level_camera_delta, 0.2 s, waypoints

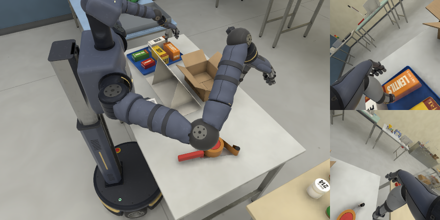R 318 579 659, 0 100 0, 98 0 18, 96, tips 15 -12 123, 21 106 124, 4 106 125, -13 107 122, -28 104 102. L 25 880 1475, 0 100 0, -88 0 -48, 70, tips 15 -4 125, 21 -89 126, 4 -89 125, -12 -90 122, -27 -89 109. Base. Camera 1024, -2 75 67, 100 3 0

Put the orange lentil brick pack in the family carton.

R500500500 L500501501500500500499t500500500i500500500m500500500r500500500l500497499
